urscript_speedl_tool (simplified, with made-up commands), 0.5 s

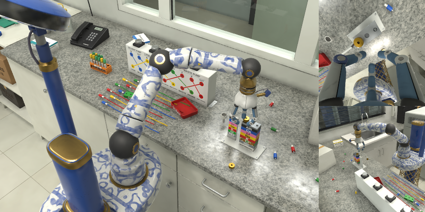R 295 955 1035, 1 100 -1, -25 0 -97, 33, tips 0 -24 146, 21 13 147, -22 12 147. Base. Camera 2036, -3 64 77, 100 5 0

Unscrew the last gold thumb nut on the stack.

speedl(in_tool([0.013, -0.083, 0.005, 0.00, 0.00, 0.94]), a=5)
rq_move(196)
set_thumb([0.000, 0.000, 0.000])
set_index([0.000, 0.000, 0.000])
set_middle([0.000, 0.000, 0.000])
set_base([0.000, 0.000, 0.000])
